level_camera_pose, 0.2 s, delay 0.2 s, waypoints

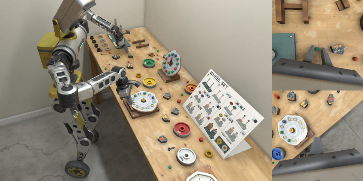R -12 915 931, 29 96 -3, -10 0 -100, 0. L -55 1065 1710, 46 89 7, 13 1 -99, 25. Base. Camera 1088, 1 66 75, 100 -2 0
R497729483529596497490500400000 L486766677546589507513501401025 B500500500

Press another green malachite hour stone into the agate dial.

R497729483530595497490500400000 L487767677546589506512500401025
